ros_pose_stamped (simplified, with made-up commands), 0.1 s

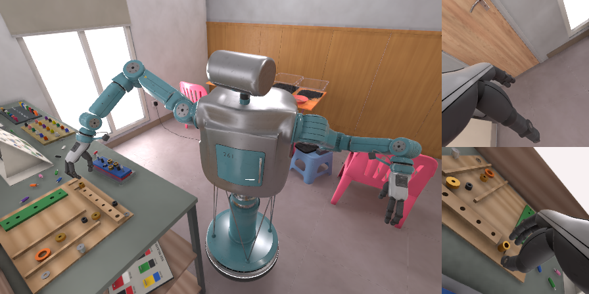R 356 -625 78, 1 0 -100, 96 -27 1, 35, tips 16 22 124, 23 71 125, 6 71 126. L 145 540 50, 0 0 -100, -100 0 0, 96, tips 15 12 123, 21 -106 124, 4 -106 125. Base. Camera 832 165 676, -78 -28 -56, -33 94 -1
right_pose: {position: {x: 0.3560, y: -0.6249, z: 0.0785}, orientation: {x: 0.798, y: 0.603, z: 0.004, w: 0.006}}
right_gripper: {position: 0.0349}
right_thumb: {thumb_x: 0.0157, thumb_y: 0.0215, thumb_z: 0.1240}
right_index: {index_x: 0.0233, index_y: 0.0715, index_z: 0.1253}
right_middle: {middle_x: 0.0059, middle_y: 0.0715, middle_z: 0.1257}
left_pose: {position: {x: 0.1446, y: 0.5403, z: 0.0496}, orientation: {x: -0.707, y: 0.707, z: 0.000, w: 0.000}}
left_gripper: {position: 0.0960}
left_thumb: {thumb_x: 0.0152, thumb_y: 0.0120, thumb_z: 0.1231}
left_index: {index_x: 0.0212, index_y: -0.1057, index_z: 0.1242}
left_middle: {middle_x: 0.0041, middle_y: -0.1062, middle_z: 0.1253}
base: {forward: 0.0000, left: 0.0000, turn_left: 0.000}

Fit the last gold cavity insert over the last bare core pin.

right_pose: {position: {x: 0.3700, y: -0.6319, z: 0.0758}, orientation: {x: 0.843, y: 0.538, z: 0.003, w: 0.006}}
right_thumb: {thumb_x: 0.0154, thumb_y: 0.0213, thumb_z: 0.1240}
right_index: {index_x: 0.0232, index_y: 0.0719, index_z: 0.1253}
right_middle: {middle_x: 0.0059, middle_y: 0.0719, middle_z: 0.1252}
left_pose: {position: {x: 0.1447, y: 0.5403, z: 0.0496}, orientation: {x: -0.707, y: 0.707, z: 0.000, w: 0.000}}
